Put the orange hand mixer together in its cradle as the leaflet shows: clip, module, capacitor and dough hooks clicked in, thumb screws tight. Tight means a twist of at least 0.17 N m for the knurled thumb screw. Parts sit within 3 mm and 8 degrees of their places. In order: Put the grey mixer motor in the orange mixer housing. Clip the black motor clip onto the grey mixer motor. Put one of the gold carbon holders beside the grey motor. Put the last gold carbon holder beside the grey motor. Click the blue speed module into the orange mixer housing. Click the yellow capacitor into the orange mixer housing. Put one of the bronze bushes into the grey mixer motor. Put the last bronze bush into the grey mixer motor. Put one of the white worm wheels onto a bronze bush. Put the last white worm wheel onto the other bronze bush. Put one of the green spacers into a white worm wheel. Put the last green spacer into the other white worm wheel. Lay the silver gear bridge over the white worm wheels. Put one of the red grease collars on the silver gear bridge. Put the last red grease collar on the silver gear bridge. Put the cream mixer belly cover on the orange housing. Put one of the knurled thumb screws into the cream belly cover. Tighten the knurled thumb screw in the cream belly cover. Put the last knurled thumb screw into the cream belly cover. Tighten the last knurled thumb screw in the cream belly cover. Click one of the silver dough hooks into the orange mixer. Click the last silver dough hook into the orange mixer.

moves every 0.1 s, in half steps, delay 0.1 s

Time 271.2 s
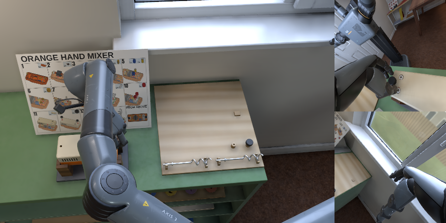C558 R629651394500600501460499592096t517487622i529606623m506607625r482607621e698663346 L463714359500600500420500560030t517476623i526430625m506430625r487460564e475650297

L499496496502394499500r500500502
L500496497502394499500e477476411
L502494499502394499500
L503494500502394499500
L502496499502392499500e497478396
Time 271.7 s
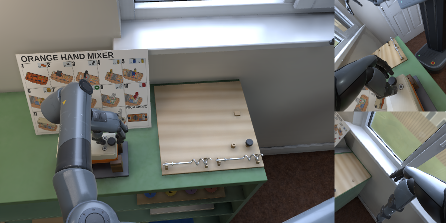C558 R629650394500600501460499592096t517487622i529606623m506607625r482607621e698663346 L463713358499600499405499467030t517477623i526430625m506430625r487460566e469645277

L502496499502396499500
L502496499502398499500
L503496500503408500500
L504498502503418500500
L504500502503426500500
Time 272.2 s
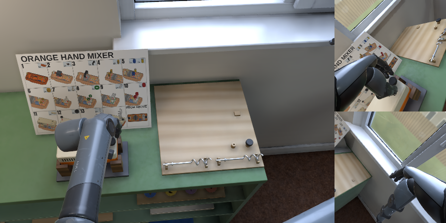C558 R629650394500600501460499592096t517487622i529606623m506607625r482607621e698663346 L463713358500600499468499405031t517477623i526430625m506430625r487460567e470642253

L501500502503430500500
L503500503503430500500
L504502502500426500500
L501502502500420500500
L501502502501414502500
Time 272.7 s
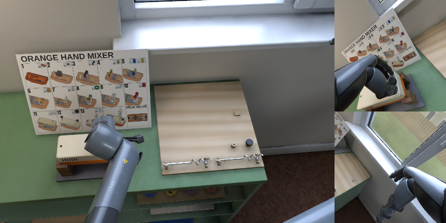C558 R629650394500600501460499592096t517487622i529606623m506607625r482607621e698663346 L463713358501600499535499406031t517477623i526430625m506430625r487460567e470644246

L501504502501406502500
L498504501500398500500e494482572
L500502503500394500500
L498504501500394500500
L500506500498394501500e512482601
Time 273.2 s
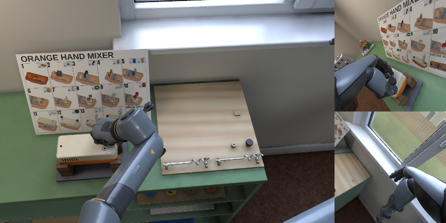C558 R629650394500600501460499592096t517487622i529606623m506607625r482607621e698663346 L463714358501600501595499469031t517477623i526430625m506430625r487460567e469641260

L500502500497410500500
L502500499497450500500
L502500499
hold
hold
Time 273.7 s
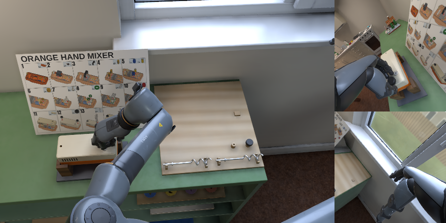C558 R629650394500600501460499592096t517487622i529606623m506607625r482607621e698663346 L463714359500600500598500521031t517477623i526430625m506430625r487460567e471639277

hold
hold
Lt500496500i500504500m500504500
L500500497t500491500i500505500m500505500
Lm500505500
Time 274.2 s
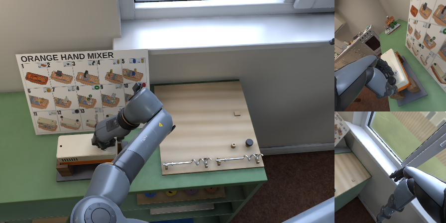C558 R629650394500600501460499592096t517487622i529606623m506607625r482607621e698663346 L463714358500600500598500520027t517475623i525432625m506432625r487460567e471639277

Lt500497500i500505500m500505500
Lt500501500i500503500m500502500
Lt500494498i500503499m500502499r500500499
Lt501485496i500506498m500505498r500500497
Lt502479493i499509497m500508496
Lr500500497
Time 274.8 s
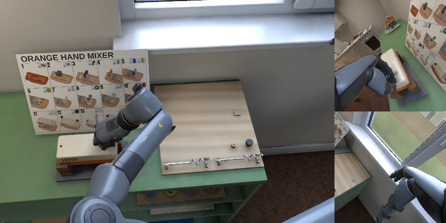C558 R629650394500600501460499592096t517487622i529606623m506607625r482607621e698663346 L463714358500600500598500520018t517470623i525436624m506437624r487460565e471639277

Lt502480494i499510497m500508497r500500497
L497500500500516500500t502481494r500500497
L498500501500560500500t502485496i499508498m500506498r500500497
L500500500500596500500t502486496r500500497e487510410
L502500499502610499500t502484495m500507497
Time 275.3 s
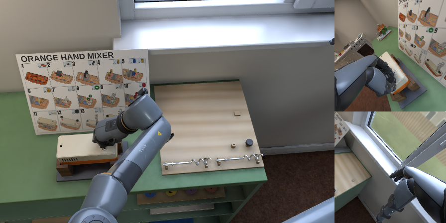C558 R629650394500600501460499592096t517487622i529606623m506607625r482607621e698663346 L463714358500600499600500492017t517469623i525436625m506437624r487460560e470640272

L502500499502612499500t502481494i499510497m500508497r500499498
L503500500501610502500i499511497
L503500500501606502500r500499499
L503500500502594499500r500499499
L501500502502584499500
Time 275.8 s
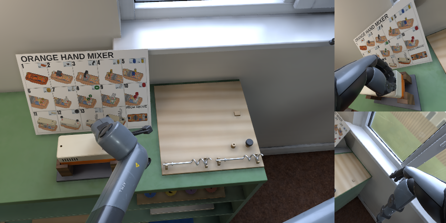C558 R629650394500600501460499591096t517487622i529606623m506607625r482607621e698663346 L463714358500600499547499412016t517469623i525435625m506437624r487459557e470644249

L501500502500576500500
L501500502500570500500e501486513
L501500502500566500500
L501500502500562500500
L501500502498562501500
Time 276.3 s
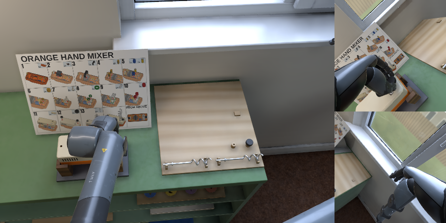C558 R629650394500600501460499591096t517487622i529606623m506607625r482607621e698663346 L463714358500600500482500402016t516470623i525436625m506437624r487458557e470643249

L501500502498564501500
L502500499500568500500
L503500500499576498500
L501500502497588500500
L500500500498598501500e501510595
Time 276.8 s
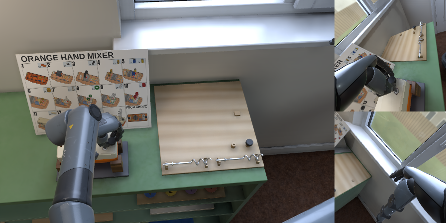C558 R629650394500600501460499592096t517487622i529606623m506607625r482607621e698663346 L463714358500600500427500432016t517470623i525436625m506438624r487458557e468643261

L502500499498606501500
L502500499498612501500
L500500500497614500500e523524605
L499500498498612501500
L500500497497612503500
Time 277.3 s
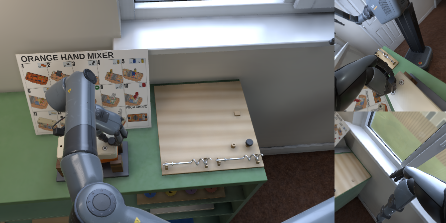C558 R629650394500600501460499592096t517487622i529606623m506607625r482607621e698663346 L463714359501600501403501525016t517469623i525436625m506438624r487458557e471648287

L500498497497600503500e525508555
L499498498497558503500
hold
Lt502481494m500507497r500499499
Lt502487496i499507497m500504498
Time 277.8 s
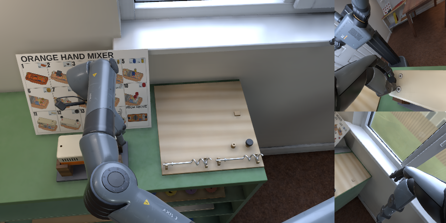C558 R629650394500600501460499592096t517487622i529606623m506607625r482607621e698663346 L463714359501600500432500573016t517470623i525436625m506438624r487458557e475650298

hold
Lt502488497i499507498
Lt501495499i500504500m500502500
Lt500501500i500500501m500501500
L500500500t500501500i500499500m500499500
L500500500t500501500i500499500m500499500
Lt500502500i500498500m500498500
Lt500504500i500496500m500496500
Lt500505500i500495500m500493500r500502505
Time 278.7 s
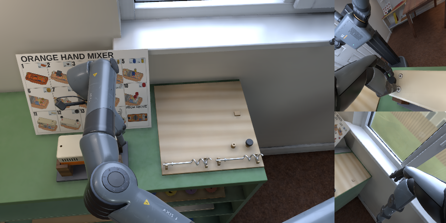C558 R629650394500600501460499592096t517487622i529606623m506607625r482607621e698663346 L463714359500600500431500573022t517472624i525433625m506435625r486457556e475650298

Li500497500m500495500r500503506
Lr500502507
Li500500499r500500506
L500500500500470500500r500500504
L502498499500426500500r500500503
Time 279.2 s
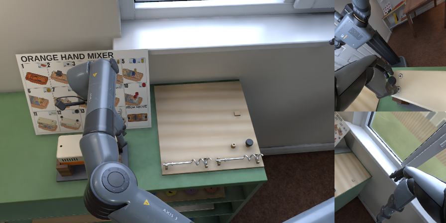C558 R629650394500600501460499591096t517487622i529606623m506607625r482607621e698663346 L463714359500600500430500571031t517477624i526429625m506429625r487460565e475650298

L500496497500400500500e477486443
L500496497502394499500
L500494497502392499500
L502494499502392499500e482474401
L501494502502392499500
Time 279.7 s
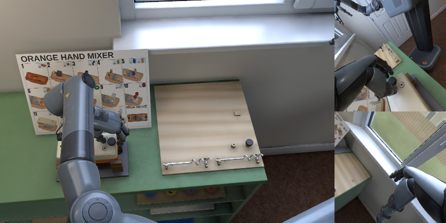C558 R629650394500600501460499591096t517487622i529606623m506607625r482607621e698663346 L463714358499600499401499487031t517477624i526429624m506429625r487460567e470647283

L503496500502392499500
L502496499503396500500
L500496497503400500500e509484410
L502496499503410500500
L504498502503420500500
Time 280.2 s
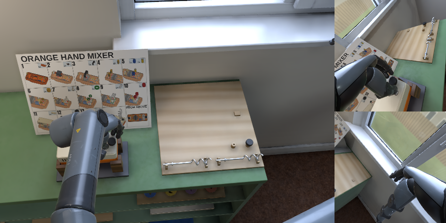C558 R629650394500600501460499592096t517487622i529606623m506607625r482607621e698663346 L463713358500600498453498412031t517477624i526429624m506429625r487460567e469642257

L504500502503424500500
L501500502503426500500
L501500502503428500500
L503502500503424500500
L501502502503418500500
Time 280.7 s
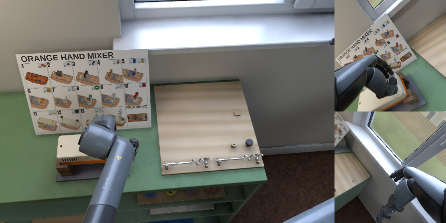C558 R629650394500600501460499592096t517487622i529606623m506607625r482607621e698663346 L463713358500600499521499402031t517477624i526429624m506429625r487460567e470643247

L501502502500412500500
L501504502500404500500
L498504501500396500500
L498502501500394500500
L500504500498394501500e504482601
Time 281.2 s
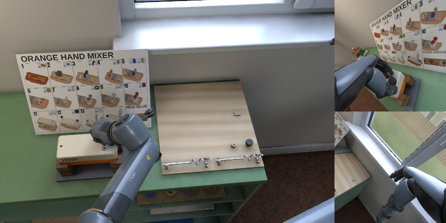C558 R629650394500600501460499592096t517487622i529606623m506607625r482607621e698663346 L463714358501600500589499454031t517477624i526429624m506429625r487460567e469643256

L500504500498394501500
L500502500498406501500
L502502499497446500500
L502500499497482500500
hold
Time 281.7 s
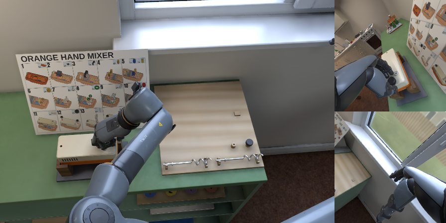C558 R629651395500600501460499592096t517487622i529606623m506607625r482607621e698663346 L463714359500600501597500525031t517477624i526429624m506429625r487460567e471640277

hold
L500500500
hold
Lt500496500i500503500m500504500
Lt500495500i499508500m500505500
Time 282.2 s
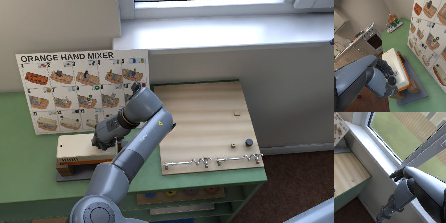C558 R629650394500600501460499592096t517487622i529606623m506607625r482607621e698663346 L463714358500600500597500525031t517477624i526429624m506429625r487460567e471640278

L499500498i499509500m500505500
Lt500496500i500504500m500506500
Lt500501500i500499500m500503500
Lt500493498i500502499m500502498r500500499
Lt501487496i499506498m500504497r500500497
Lt501488497
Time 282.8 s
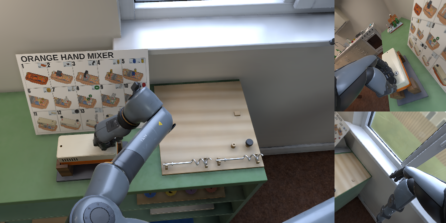C558 R629650394500600501460499592096t517487622i529606623m506607625r482607621e698663346 L463714358500600500597500525020t517473623i525435624m506436624r487460567e471640278

Lt501488497i499506499m500504499r500500497
Lr500500497
L500500500500512500500t501487497i499507499m500505499r500500497e501496492
L500500500500552500500i499508498r500500497
L500500500500586500500m500505498r500500497
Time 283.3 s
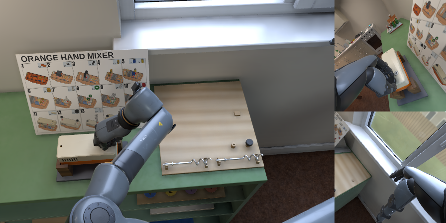C558 R629650394500600501460499592096t517487622i529606623m506607625r482607621e698663346 L463714358500600500598500522017t517471623i525437625m506437624r487460562e471640277

L502500499500602500500t502485496i499509497m500506498
L502500499502606499500t502483495i499510497m500507498r500499498
L503500500502604499500t502481494i499511497m500508497r500499498
L503500500500602500500
L503500500500596500500t502481494r500499499
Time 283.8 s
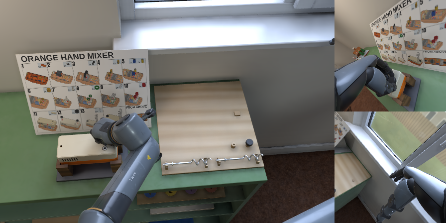C558 R629650394500600501460499591096t517487622i529606623m506607625r482607621e698663346 L463714358500600500578499438017t517470623i525437625m506438624r487459558e469644254

L503500500502588499500t503481494i499511496
L503500500502580499500
L501500502502572499500e503490500
L500500500500566500500
L500500500500562500500
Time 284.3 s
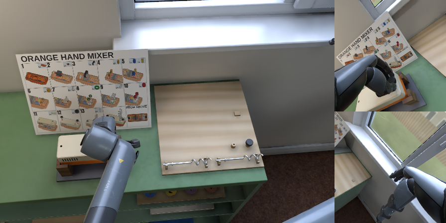C558 R628650394500600501460499591096t517487622i529606623m506607625r482607621e698663346 L463714358501600500511500401016t517470623i525437624m506438624r487458557e470644247

L500500500500558500500
L500500500500556500500
L503500500498558501500
L503500500498562501500
L500500500500568500500
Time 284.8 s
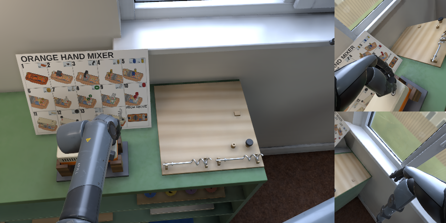C558 R629650394500600501460499592096t517487622i529606623m506607625r482607621e698663346 L463714358500600500458500409016t517470623i525437624m506438624r487458557e469643254

L500500500500578500500e496504568
L500500500500588500500
L500500500498596501500
L500500500498602501500e509520598
L500500500498604501500
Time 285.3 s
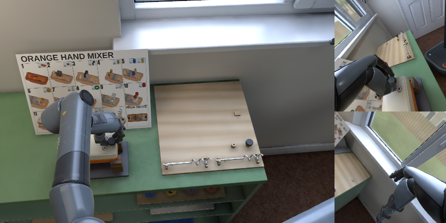C558 R629650394500600501460499592096t517487622i529606623m506607625r482607621e698663346 L463714359500600501407500463016t517470623i525437624m506438624r487458557e468646272

L498500501498604501500
L498500501498604501500e527516585
L499500498497604503500
L497500500498592504500
L497498500498554501500
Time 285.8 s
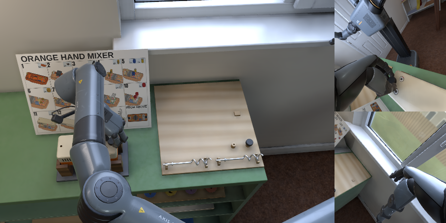C558 R629650394500600501460499592096t517487622i529606623m506607625r482607621e698663346 L463714359501600501416501555016t518470623i525437624m506438624r487458557e474650295

hold
Lt501481494m500506498r500499499
L499498498500500503500t501487496i499509497m500503499
hold
hold
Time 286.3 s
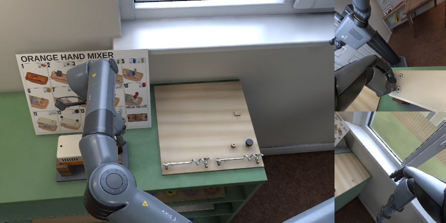C558 R629650394500600501460499592096t517487622i529606623m506607625r482607621e698663346 L463714359501600500432501573017t517470623i525437625m506438624r486457556e475651298

Lm500504498
hold
hold
L499498498
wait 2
Lt501491498i500506498m500503499
Lt500498500i500501500m500501500
Lt500501500i500499500m500499500
Lt500501500i500499500m500499500
Lt500502500i500498500m500498500
Lt500502500i500498500m500497500
Lt500504500i500496500m500494500r500501503
Lt500504500i500496500r500501505
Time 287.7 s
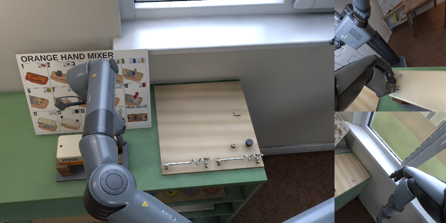C558 R629650394500600501460499592096t517487622i529606623m506607625r482607621e698663346 L463714359501600500431500573023t517473624i525433625m506434625r486457556e475651298

Lm500497500r500501505
Lr500501505
L500500500500488500500r500501505
L500498500500448500500r500501505e493492480
L502498499500410500500
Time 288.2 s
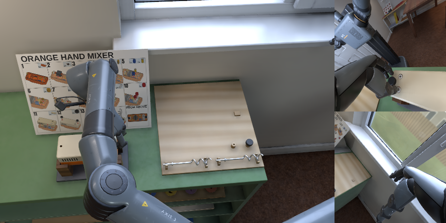C558 R629650394500600501460499592096t517487622i529606623m506607625r482607621e698663346 L463714359500600500429500571031t517477624i526430625m506430625r487459563e475651297

L500496497500394500500
L500496497502392499500e474478416
L500496497502390499500
L502494499502390499500
L503494500502392499500e494476396
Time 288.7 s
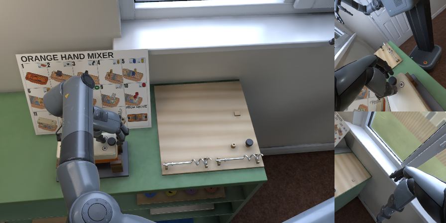C558 R629650394500600501460499591096t517487622i529606623m506607625r482607621e698663346 L463714359499600499401499486031t517477624i526430625m506430625r487459567e469647279

L503496500502394499500
L502496499502396499500
L502496499503402500500
L503498500503414500500
L503498500503424500500
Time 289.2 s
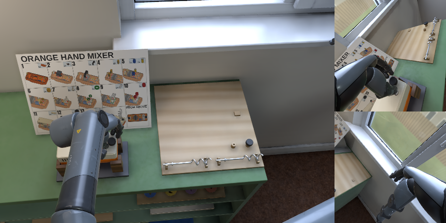C558 R629650394500600501460499592096t517487622i529606623m506607625r482607621e698663346 L463713358500600498455498411031t517477624i526430625m506430625r487459567e469643255

L503500500503426500500
L504500502503426500500
L504502502503426500500
L501502502501420502500
L500504500500414500500e497492521
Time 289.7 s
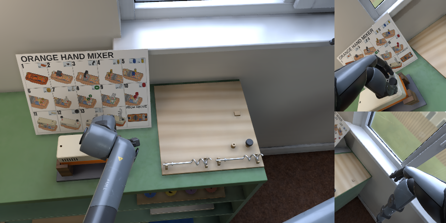C558 R629650394500600501460499592096t517487622i529606623m506607625r482607621e698663346 L463713358501600499523499403031t517477624i526430625m506430625r487459567e470644246

L500502500500406500500
L500502503501398502500
L500504500500394500500
L500504500500392500500e504478598
L499504498498392501500
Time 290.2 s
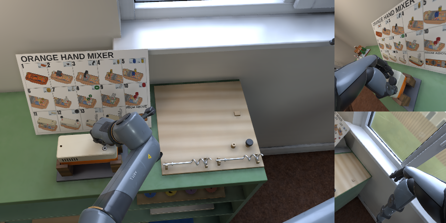C558 R629650394500600501460499592096t517487622i529606623m506607625r482607621e698663346 L463714358501600501590499457031t517477624i526430625m506430625r487459567e469642259

L499502498497392500500
L502502499497420500500e516490579
L503500500496462501500
hold
hold
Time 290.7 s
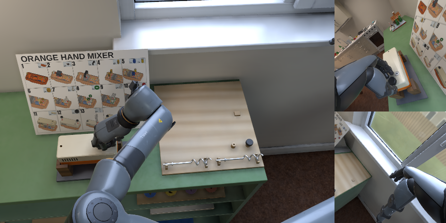C558 R629651394500600501460499592096t517487622i529606623m506607625r482607621e698663346 L463714358500600500595500531031t517477624i526430625m506430625r487459567e472638280

hold
hold
hold
L500500500
hold
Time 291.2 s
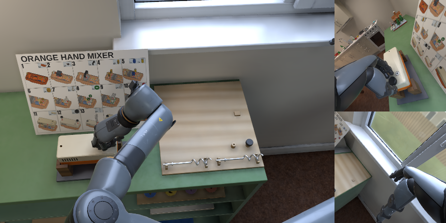C558 R629650394500600501460499592096t517487622i529606623m506607625r482607621e698663346 L463714358500600499595500532031t517477624i526430625m506430625r487459567e472638280

L500502500
hold
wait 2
Lt500499500i500501500m500501500
Lt500495500i499506500m500505500
L501500502
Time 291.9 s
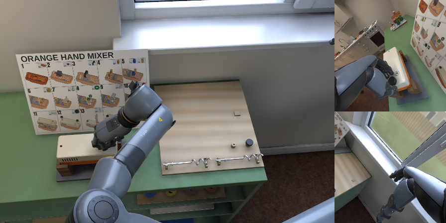C558 R629650394500600501460499592096t517487622i529606623m506607625r482607621e698663346 L463714358500600499595500531031t517477624i526430625m506430625r487459567e472638280

Lt500495500i499506500m500505500
Lt500496500i500505500m500505500
Lt501500500i500502500m500501500
Lt501492498i500505498m500503498r500500499
Lt502484495i499509497m500506497r500500497
Lt502479493i499511496m500508496
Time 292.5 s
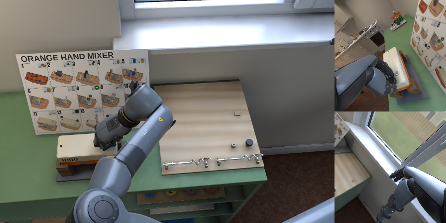C558 R629650394500600501460499592096t517487622i529606623m506607625r482607621e698663346 L463714358500600500595500532019t517472624i525436625m506436624r487459566e472638280

Lt502481494m500507497r500500497
Lt502481494i499512496m500508497r500500497
L500498500502528499500r500500497
L500498500502570499500r500500497
L502498499500598500500t502487497i499508498m500505499r500500497
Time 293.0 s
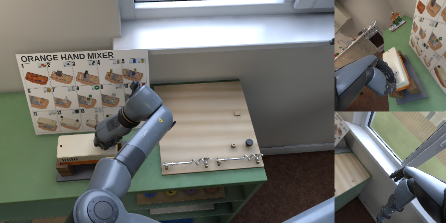C558 R629650394500600501460499592096t517487622i529606623m506607625r482607621e698663346 L463715359500600500597500524017t516470623i525437625m506438624r487459561e472639278

L502498499501606502500t502484495i499509497m500506498
L502498499502606499500t502482495i499511497m500507498r500499498
L502500499502606499500t502480493i499512496m500508496r500499498
L503500500501602502500m500508497
L503500500501596502500r500499499
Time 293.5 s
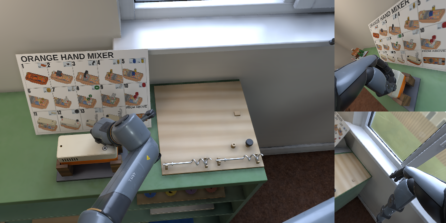C558 R629650394500600501460499591096t517487622i529606623m506607625r482607621e698663346 L463715358501600499576499435017t517470623i525436625m506437624r487459558e469643254

L502500499502588499500t502481494
L502500499500580497500
L500500500500572500500
L500500500500566500500e500488516
L500500500500560500500
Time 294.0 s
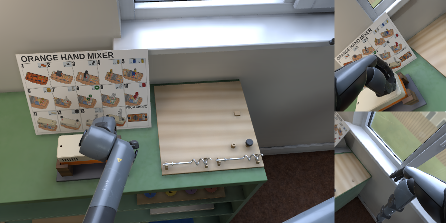C558 R629650394500600501460499592096t517487622i529606623m506607625r482607621e698663346 L463715358500600500508500400016t516470623i525437625m506437624r486458557e470644247

L500500500500558500500
L500500500498558501500
L500500500498560501500
L502500499500564500500
L502500499500570500500
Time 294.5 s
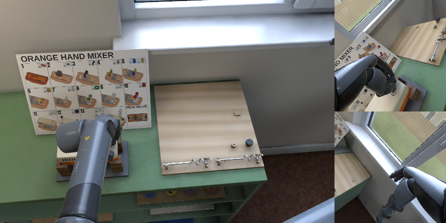C558 R629650394500600501460499592096t517487622i529606623m506607625r482607621e698663346 L463714358500600500455500411016t516470623i525437625m506438624r486458557e469643255

L500500500500580500500e497506572
L500500500500592500500
L500498500498600501500
L500500500498604501500e511520600
L500500500498606501500
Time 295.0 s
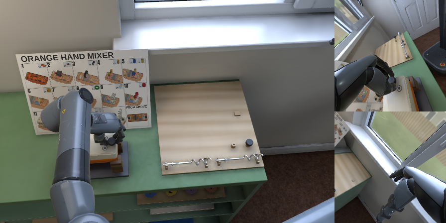C558 R629650394500600501460499592096t517487622i529606623m506607625r482607621e698663346 L463714358500600500405500468016t516470623i525437625m506438624r486458557e468646274

L500500500498606501500e525518592
L500500500498606501500
L500500500498606501500
L500500500498578501500e520504541
L500500500500536503500
